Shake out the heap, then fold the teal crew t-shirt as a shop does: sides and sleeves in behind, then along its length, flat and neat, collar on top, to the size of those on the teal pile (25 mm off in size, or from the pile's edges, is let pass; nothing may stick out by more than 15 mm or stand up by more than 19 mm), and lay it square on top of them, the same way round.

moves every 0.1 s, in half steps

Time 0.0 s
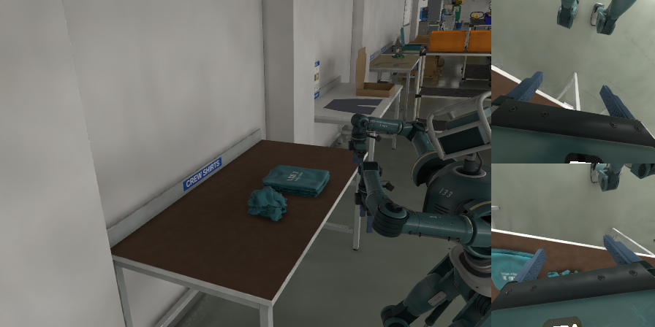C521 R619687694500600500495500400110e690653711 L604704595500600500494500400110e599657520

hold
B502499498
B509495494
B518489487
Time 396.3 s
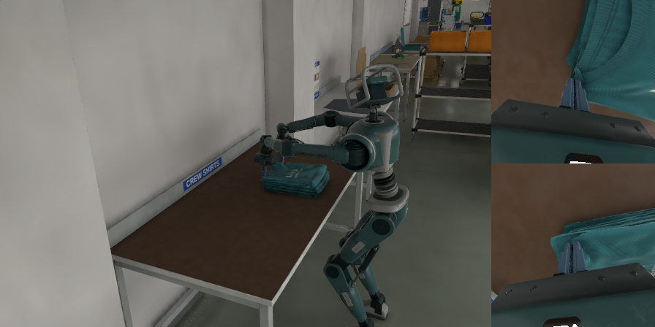C521 R544741852496600502591504460003e620673852 L515740804489599505591512459002e546673731

R486496512504500508500
R486498510503500505500 L497500501
R487500507503500505500 L492500504
R487502507 L492500506
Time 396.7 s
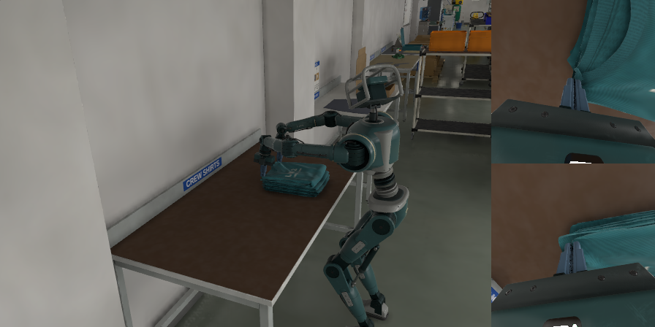C521 R541741854492600504591509460004e620673851 L514740804489599505591512459002e547673732

R489502507501500504500 L492500504
R490502505503500505500 L492500504501500503500
R489502507503500505500 L492500504
R489502507503500505500 L492500504
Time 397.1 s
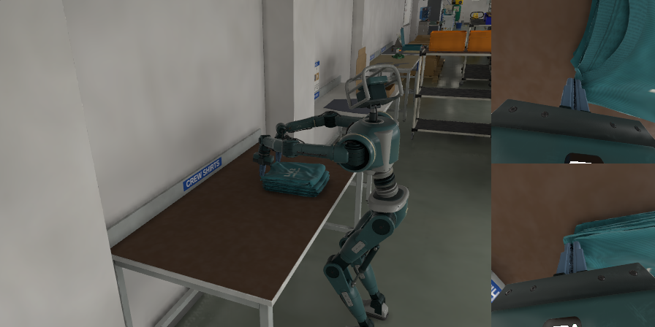C521 R539741856489599505591512460004e619673851 L513740805488599505590513459002e547674733

R489502507 L492502504
R492502504501500503500 L495502503
L497500501
R500500500
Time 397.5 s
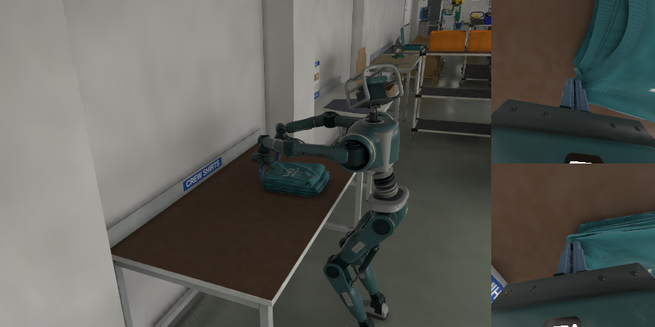C521 R538741856488599506591514460004e618673850 L512740805488599505591513460002e548674734

hold
hold
R500504500499502502500 L500504500501500503500
R500506500 L500506500
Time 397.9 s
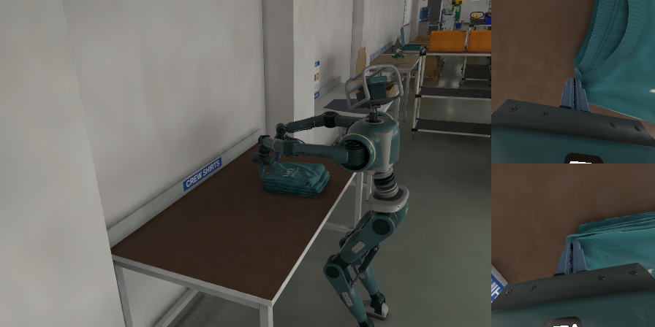C521 R538741856487599506590514460004e619673850 L512740805487599506590514460002e548674734

R500508500501500503500 L500508500501500503500
R498510499501498503510 L498508499501500503510
R497508501501500503504 L496506501501500503506
R494504505501500503506 L495502503501500503506
